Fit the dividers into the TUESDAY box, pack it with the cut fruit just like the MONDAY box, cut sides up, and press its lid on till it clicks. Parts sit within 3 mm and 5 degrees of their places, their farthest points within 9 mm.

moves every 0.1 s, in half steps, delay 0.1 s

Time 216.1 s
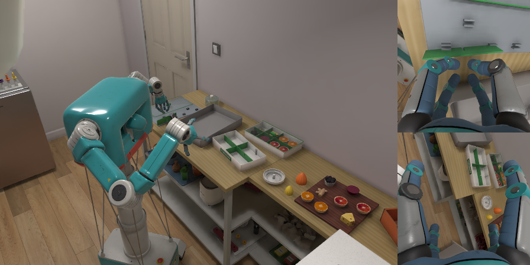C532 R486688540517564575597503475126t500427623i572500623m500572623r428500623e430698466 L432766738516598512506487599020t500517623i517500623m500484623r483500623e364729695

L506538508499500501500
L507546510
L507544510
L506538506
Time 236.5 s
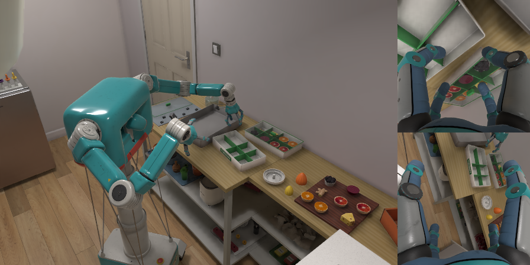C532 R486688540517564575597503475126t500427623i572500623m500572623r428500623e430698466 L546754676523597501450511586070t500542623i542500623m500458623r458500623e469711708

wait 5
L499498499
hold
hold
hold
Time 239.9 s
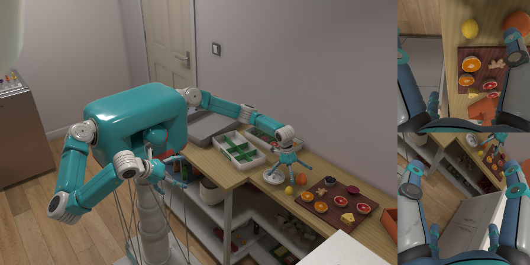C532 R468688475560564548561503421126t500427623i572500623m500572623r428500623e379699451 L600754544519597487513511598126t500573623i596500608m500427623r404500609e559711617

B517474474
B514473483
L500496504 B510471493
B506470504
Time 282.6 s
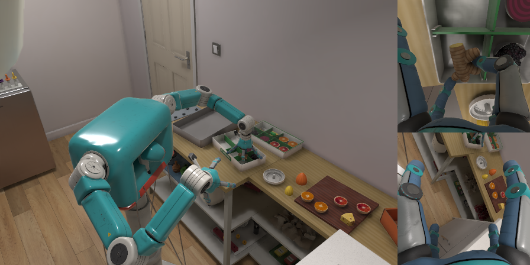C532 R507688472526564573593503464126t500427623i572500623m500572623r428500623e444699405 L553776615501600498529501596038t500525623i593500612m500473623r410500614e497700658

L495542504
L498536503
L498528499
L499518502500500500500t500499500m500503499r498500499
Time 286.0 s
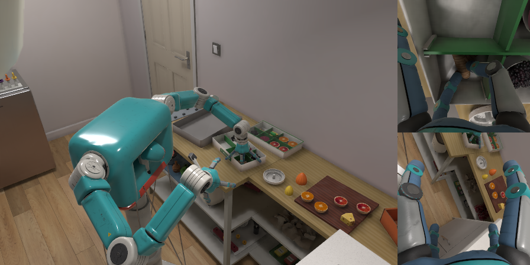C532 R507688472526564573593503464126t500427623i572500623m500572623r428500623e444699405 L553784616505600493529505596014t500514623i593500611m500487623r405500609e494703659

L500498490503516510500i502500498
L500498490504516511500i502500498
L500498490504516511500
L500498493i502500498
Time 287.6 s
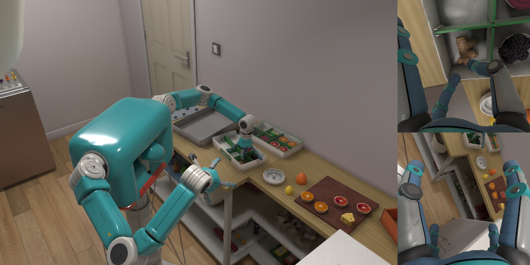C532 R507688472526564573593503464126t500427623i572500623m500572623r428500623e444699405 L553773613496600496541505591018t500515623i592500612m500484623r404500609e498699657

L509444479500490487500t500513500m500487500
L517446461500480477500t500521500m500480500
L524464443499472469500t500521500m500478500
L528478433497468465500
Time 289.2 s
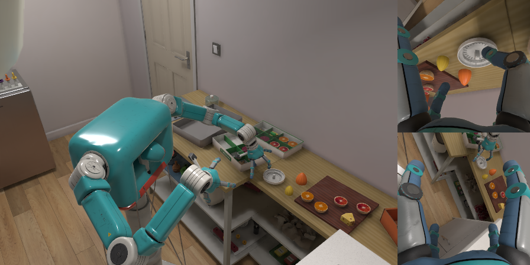C532 R507688472526564573593503464126t500427623i572500623m500572623r428500623e444699405 L571760576540592495428535560070t500541623i592500612m500459623r404500609e506719638

L511498476475442506500
L511498476475440506500
L510500477475440506500
L508500476476442509500
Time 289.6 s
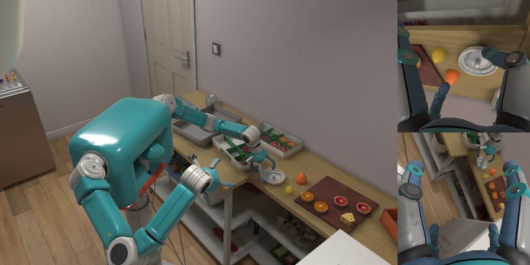C532 R507688472526564573593503464126t500427623i572500623m500572623r428500623e444699405 L573760570536593494407536510070t500541623i592500612m500459623r404500609e507727627

L510498477477442510500
L510498477478440509500
L509500479478440509500
L510500477478440509500
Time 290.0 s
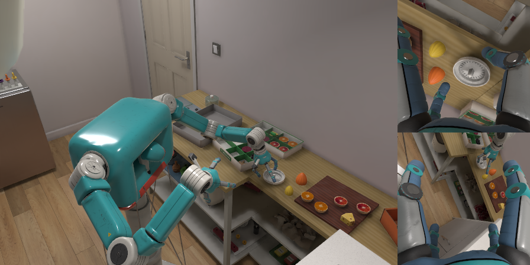C532 R507688472526564573593503464126t500427623i572500623m500572623r428500623e444699405 L575761566531595493409528469070t500541623i592500612m500459623r404500609e508730619

L510500477481440508500
L510500477483440509500
L510498477483440509500
L509498479483440509500
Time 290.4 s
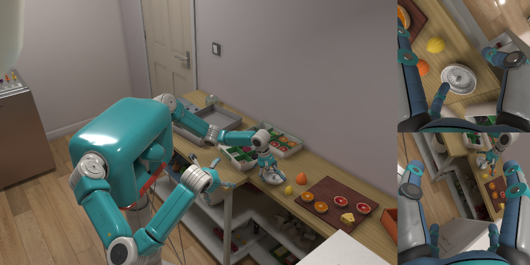C532 R507688472526564573593503464126t500427623i572500623m500572623r428500623e444699405 L578761560526596492435511425070t500541623i592500612m500459623r404500609e509733606

L507498480486444509500
L508500483490454507500
L507498488491468506500
L501498496495484504500
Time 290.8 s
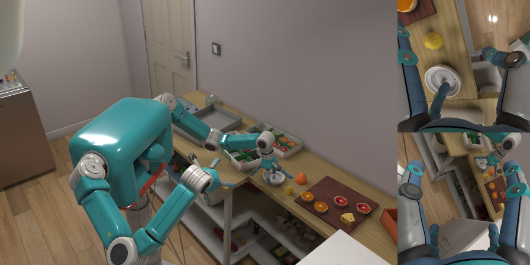C532 R507688472526564573593503464126t500427623i572500623m500572623r428500623e444699405 L580762556522597492462501407070t500541623i592500612m500459623r404500609e510732599

L498496499498494499500
hold
hold
hold
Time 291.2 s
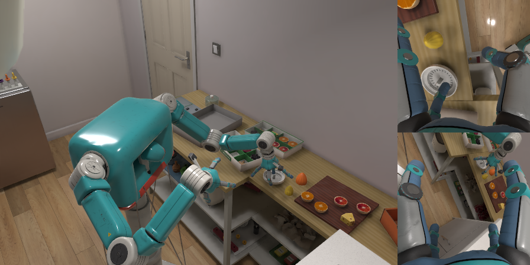C532 R507688472526564573593503464126t500427623i572500623m500572623r428500623e444699405 L580761556522597491467499406070t500541623i592500612m500459623r404500609e510733598

B508500500
B523500500
B537500500
B547500500
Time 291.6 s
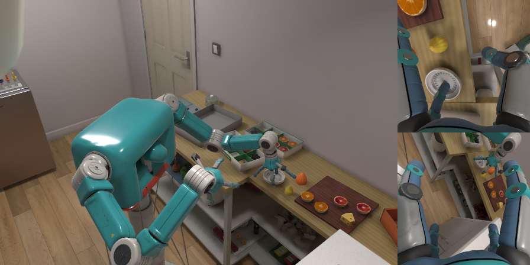C532 R512687470526564573593503464126t500427623i572500623m500572623r428500623e448699403 L585761554522597491467499406070t500541623i592500612m500459623r404500609e514733596

L503500500 B554500500
B555500499
B552500499
B544500499
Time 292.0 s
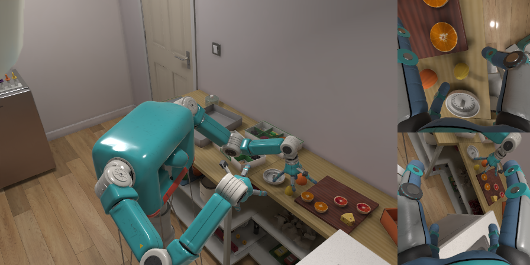C532 R537688459526564573593503464126t500427623i572500623m500572623r428500623e473699392 L610762544522597491467499406070t500541623i592500612m500459623r404500609e540733586

B531500499
L493494502500500500500 B516500500
hold
hold
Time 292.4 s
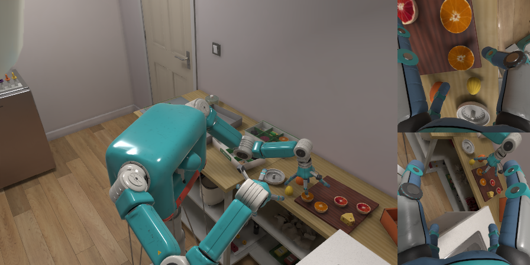C532 R544688456526564573593503464126t500427623i572500623m500572623r428500623e481699389 L617762540521597491466499406070t500541623i592500612m500459623r404500609e548733582

hold
hold
hold
L496494502
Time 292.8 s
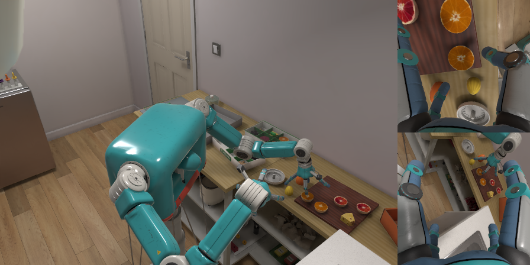C532 R545688456526564573593503464126t500427623i572500623m500572623r428500623e481699389 L618762540521597491466499406070t500541623i592500612m500459623r404500609e548732582

hold
hold
hold
L506510505500494510500
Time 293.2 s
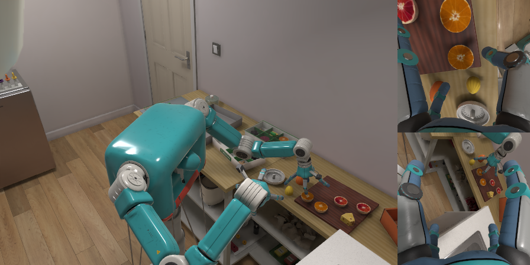C532 R545688456526564573593503464126t500427623i572500623m500572623r428500623e481699389 L617761540521597491466499406070t500541623i592500612m500459623r404500609e548732582

L514522508500488520500
L518530509501484526500
L518534509501482528500
L516536509501484526500
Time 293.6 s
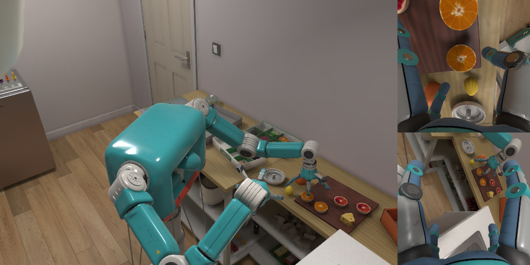C532 R545688456526564573593503464126t500427623i572500623m500572623r428500623e481699389 L621768542504600494477495403070t500541623i592500612m500459623r404500609e554725576

L512538507501488521500
L504536505503492512500
L499530502
L496526502500500500500
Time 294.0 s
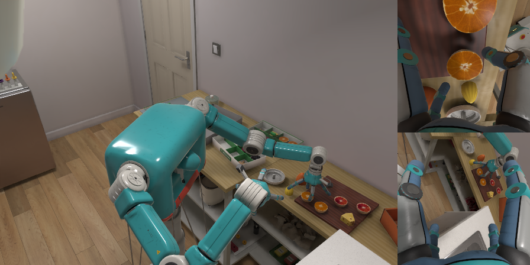C532 R545688456526564573593503464126t500427623i572500623m500572623r428500623e481699389 L622777543494600495484494401070t500541623i592500612m500459623r404500609e558719571

L496522502
L497512500
hold
hold
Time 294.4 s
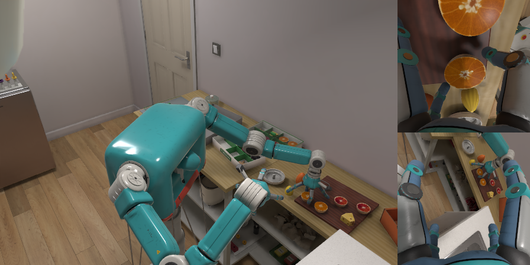C532 R545688456526564573593503464126t500427623i572500623m500572623r428500623e481699389 L622780543494600495484494402070t500541623i592500612m500459623r404500609e557719571

Lt500496500m500504500
Lt500495500m500505500
Lt500495500
L498498499t500495500m500505500
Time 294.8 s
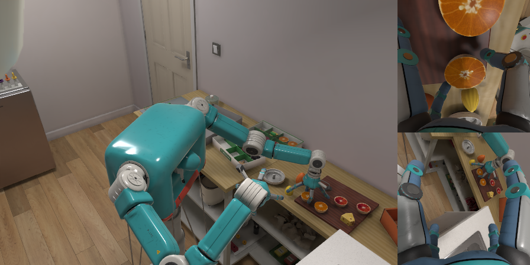C532 R545688456526564573593503464126t500427623i572500623m500572623r428500623e481699389 L622780543494600495484494402062t500537623i592500612m500462623r404500609e557719571

Lt500495500m500505500
Lt500495500m500505500
Lt500495500m500505500
Lt500499500m500501500
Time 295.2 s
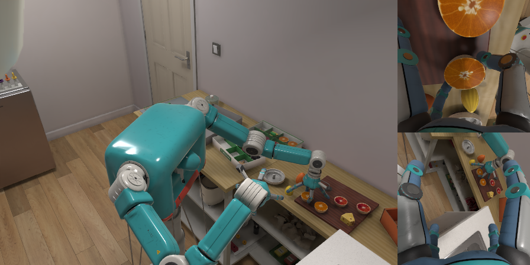C532 R545688456526564573593503464126t500427623i572500623m500572623r428500623e481699389 L622780542494600495484494402053t500532624i592500612m500466623r404500609e557719571

Lt500496499i503500497m500505499r501500501
Li501500499r503500502
Lt500495499i500500499m500506499r503500503
Li499500500r503500503
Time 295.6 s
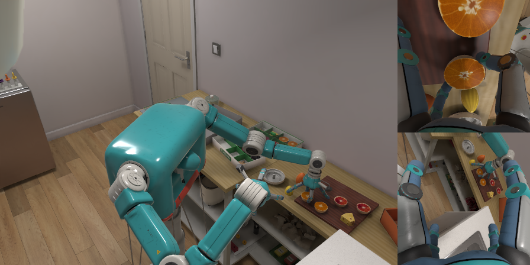C532 R545688456526564573593503464126t500427623i572500623m500572623r428500623e481699389 L622780542494600495484494402051t500532623i591500613m500467623r406500610e557719570

Lm500506499r503500503
Lr505500504
hold
L499492502
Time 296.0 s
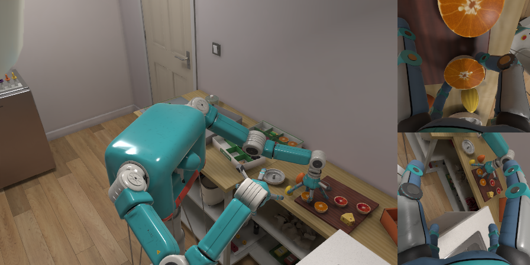C532 R545688456526564573593503464126t500427623i572500623m500572623r428500623e481699389 L622780542494600495484494402050t500531623i587500616m500467623r410500614e557719570

L499472502r502500502
L499450502
L499434502
L494428508501502498500r498500498
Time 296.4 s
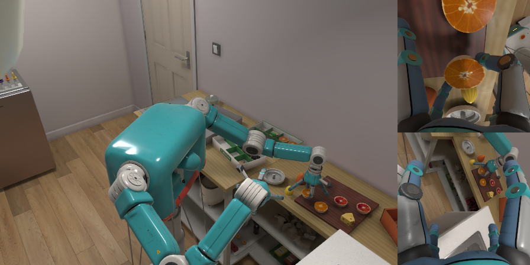C532 R545688456526564573593503464126t500427623i572500623m500572623r428500623e481699389 L622771543494600495484494402050t500531623i587500616m500467623r412500615e558719572

L484432531503512492500
L471442558505522486500
L459462584507530480500
L451480601510538477500
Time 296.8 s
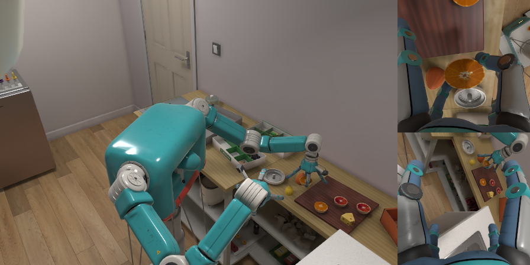C532 R545688456526564573593503464126t500427623i572500623m500572623r428500623e481699389 L617760554504600499469500405050t500531623i587500616m500467623r413500616e552727585

L447490606513542477500e438542618
L449490607515540477500
L448490604517540478500
L447490603517540481500
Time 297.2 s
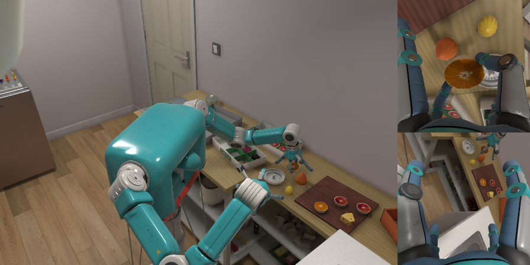C532 R545688456526564573593503464126t500427623i572500623m500572623r428500623e481698389 L608759575521598505447515417050t500531623i587500616m500467623r413500616e541733605

L443492602517538485500
L438492601517538491500
L433494598516536495500
L430496595517536498500
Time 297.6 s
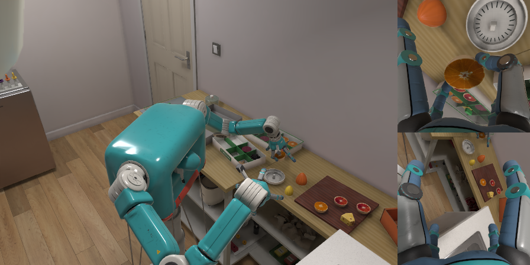C532 R545688456526564573593503464126t500427623i572500623m500572623r428500623e481699389 L596758598533594509428532438050t500531623i587500616m500467623r413500616e523733628

L427496593516534502500
L424498590512534507500
L422500586512534511500
L419500584510534513500
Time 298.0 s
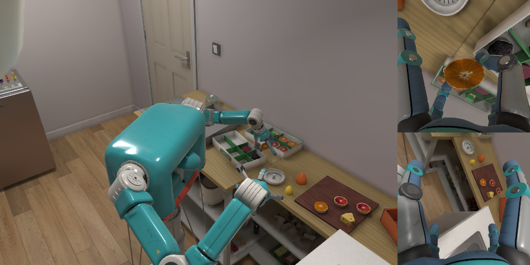C532 R544688456526564573593503464126t500427623i572500623m500572623r428500623e481699389 L580758618535593510415536462050t500531623i587500616m500467623r413500616e502725644

L415500581509532517500
L412502579508532519500
L411502578504532521500
L409502577503532522500
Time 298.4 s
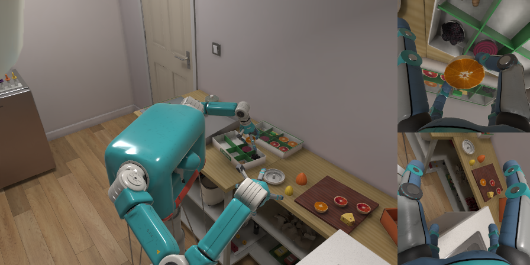C532 R544688456526564573593503464126t500427623i572500623m500572623r428500623e481699389 L559758638524597509404525489050t500531623i587500616m500467623r413500616e477712654

L407502575502532524500
R498498499 L409502574502532524500e434468498
L410502575500532523500e439506481
L410506575499532522500e444512478
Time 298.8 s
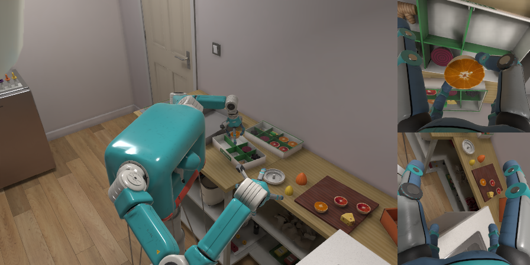C532 R544688456526564573593503464126t500427623i572500623m500572623r428500623e481699389 L539759655510599506401509513050t500531623i587500616m500467623r413500616e462706653

L418518568497530520500e459514479
L433528555498524519500e472512484
L459538531499514512500e486512489
L482540514501506506500e495510494
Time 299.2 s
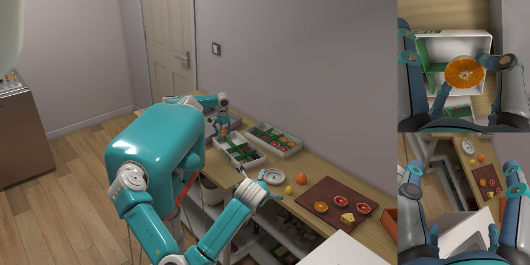C532 R544688456526564573593503464126t500427623i572500623m500572623r428500623e481699389 L524766666499600504405498530050t500531623i587500616m500467623r413500616e455708649

L496524505
L500506500
hold
L500498500
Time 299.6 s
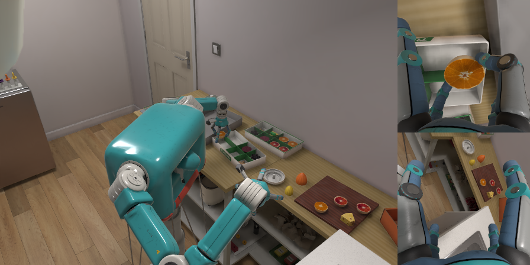C532 R544688456526564573593503464126t500427623i572500623m500572623r428500623e481699389 L524769667498600504405497531050t500531623i587500616m500467623r413500616e455709649

L502500501
L505510506504502498500
L508524513508502499500
L504536511508502499500
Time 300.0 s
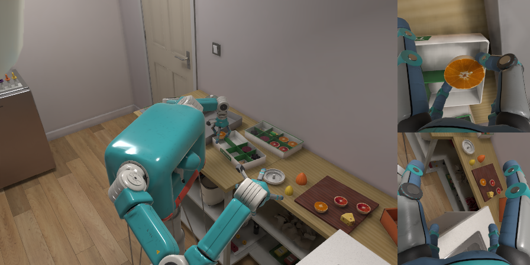C532 R544688456526564573593503464126t500427623i572500623m500572623r428500623e481699389 L525772668499600507405497531050t500531623i587500616m500467623r413500616e456710649

L504542505
L502540501
L500532500
L499524502
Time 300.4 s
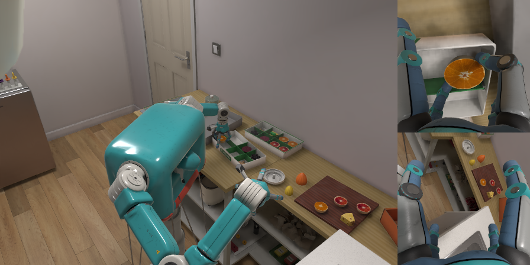C532 R544688456526564573593503464126t500427623i572500623m500572623r428500623e481699389 L526780669499600509405497532050t500531623i587500616m500467623r413500616e457713648

L497518500
L498508499
hold
hold
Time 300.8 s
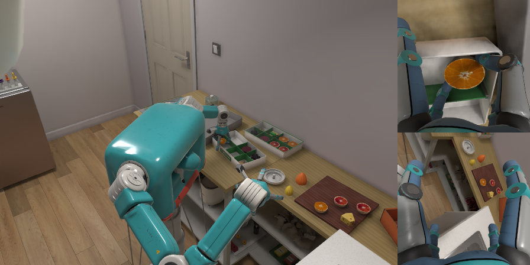C532 R544688456526564573593503464126t500427623i572500623m500572623r428500623e481699389 L525784669499600509405497532050t500531623i587500616m500467623r413500616e457715647

L500498500
hold
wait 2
L502496501
hold
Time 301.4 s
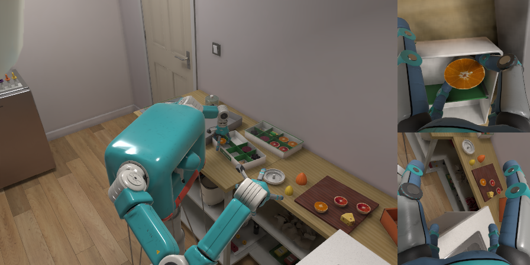C532 R544688456526564573593503464126t500427623i572500623m500572623r428500623e481699389 L525783669499600509405496532050t500531623i587500616m500467623r413500616e457715647

hold
hold
Lt500498499i502500499m500503499r498500499
Lt500499500i501500500m500501500r499500500
Lt500502500m500498500
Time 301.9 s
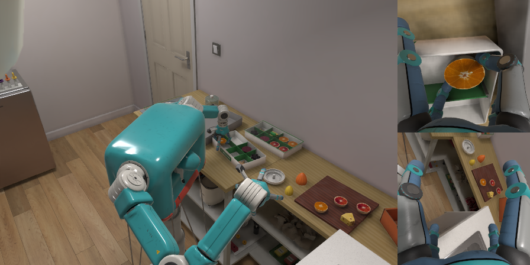C532 R544688456526564573593503464126t500427623i572500623m500572623r428500623e481699389 L526783669499600509405496532051t500531623i588500616m500467623r412500616e458715647

Lt500503500m500497500
Lt500504500m500497500
hold
Lt500502500i505500497m500499500r495500497
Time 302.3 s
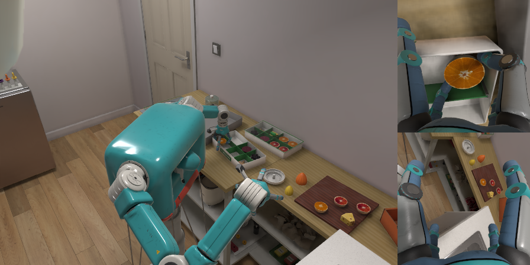C532 R544688456526564573593503464126t500427623i572500623m500572623r428500623e481699389 L526783669499600509405497532057t500535623i586500617m500464623r414500617e458715647

Li505500496r495500496
Li505500496r495500496
L500494500
L500486500
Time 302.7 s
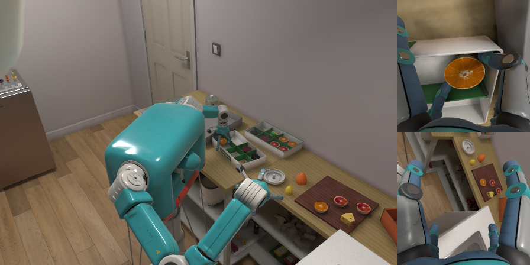C532 R544688456526564573593503464126t500427623i572500623m500572623r428500623e481699389 L526783669499600509405496532058t500536623i591500613m500464623r409500613e458715647

L500478500i502500498r498500498
L498466499i503500497r497500497
L498454499i503500497r496500497
L501442498i503500497
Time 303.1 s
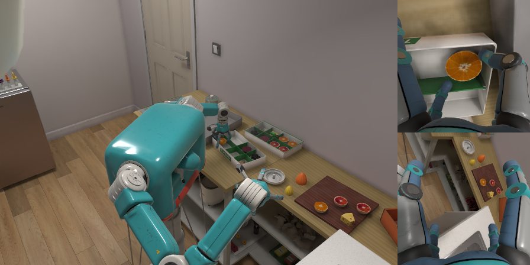C532 R544688456526564573593503464126t500427623i572500623m500572623r428500623e481699389 L525778669499600509405496532059t500536623i593500611m500464623r407500611e457713648

L505432496498502499500r498500498
L525438481501508496500t500506500i502500499m500494500
L555458457502516491500i501500500
L579476439502522487500r497500497
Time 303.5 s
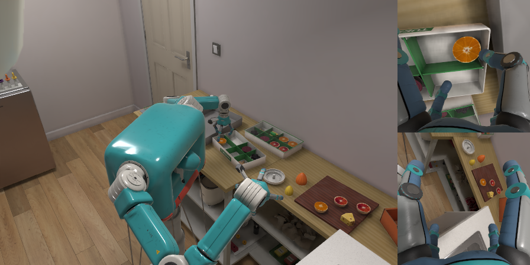C532 R544688456526564573593503464126t500427623i572500623m500572623r428500623e481699389 L529765666502600510407499536064t500539624i597500608m500462623r406500611e457708650

L589486432504526485500m500498500r497500497
L592490429507528485500
L592492429507526485500
L590492431507526485500e572524502
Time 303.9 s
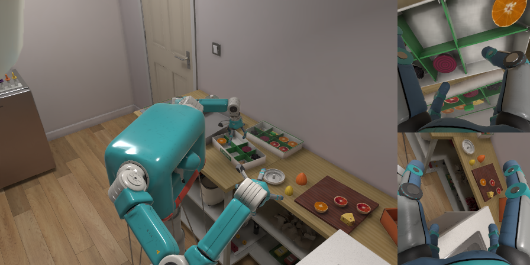C532 R544688456526564573593503464126t500427623i572500623m500572623r428500623e481699389 L552762649516598512417507555070t500542623i596500609m500459623r407500612e472712653

L589492429507526485500
L587490425508526486500
L585490424508526489500
L581492421507528490500
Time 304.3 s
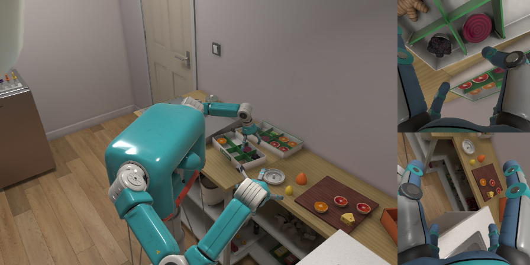C532 R544688456526564573593503464126t500427623i572500623m500572623r428500623e481699389 L571761632528595513431511571070t500542623i596500609m500459623r407500612e489715653

L574494416509528492500
L569494409508528493500e588516474
L564494406508528496500e587520465
L555496401507530500500
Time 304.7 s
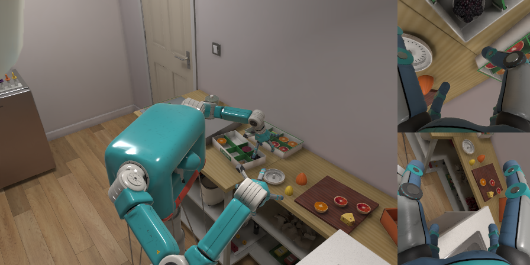C532 R544688456526564573593503464126t500427623i572500623m500572623r428500623e481699389 L585760615535593512446510583070t500542623i596500609m500459623r407500612e504717649

L547496398506530502500
L538498393504530505500
L528500391502530507500
L520500387501530508500
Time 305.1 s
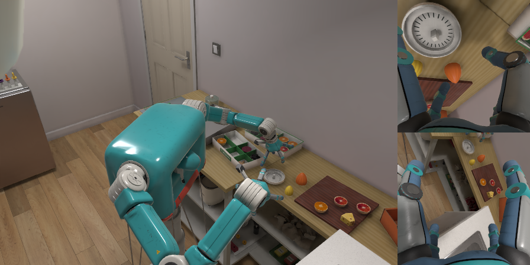C532 R544688456526564573593503464126t500427623i572500623m500572623r428500623e481699389 L595760592535593508466504594070t500542623i596500609m500459623r407500612e523720640

L515500388499530512500
L510500387498530513500
L507502385499530512500
L508502388499528512500
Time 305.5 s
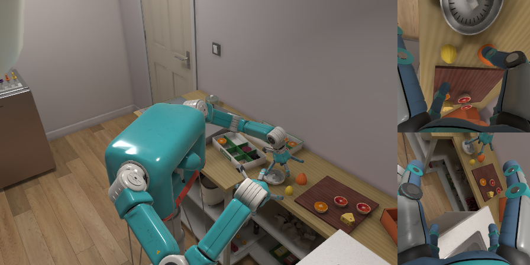C532 R544688456526564573593503464126t500427623i572500623m500572623r428500623e481699389 L598760563528596500491502600070t500542623i596500609m500459623r407500612e541724621

L508502393497528510500
L506500409496524509500
L502500434498518506500
L500498460498510503500
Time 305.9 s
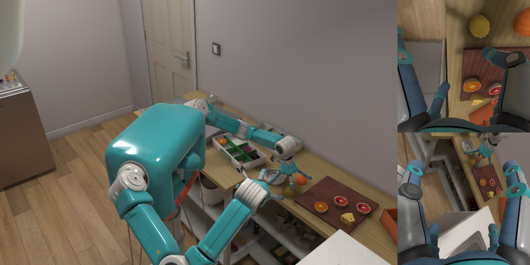C532 R545688456526564573593503464126t500427623i572500623m500572623r428500623e481699389 L599761543521598495509503600070t500542623i596500609m500459623r407500612e549724606

L499498484499504502500
hold
hold
hold
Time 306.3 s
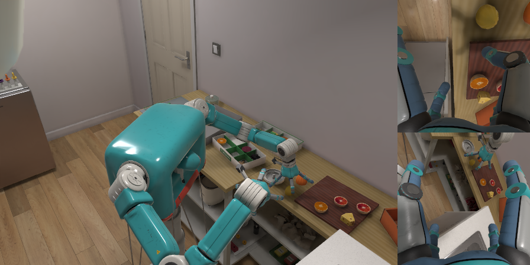C532 R544688456526564573593503464126t500427623i572500623m500572623r428500623e481699389 L599761541520598494511504599070t500542623i596500609m500459623r407500612e550724604

hold
hold
hold
L497496500
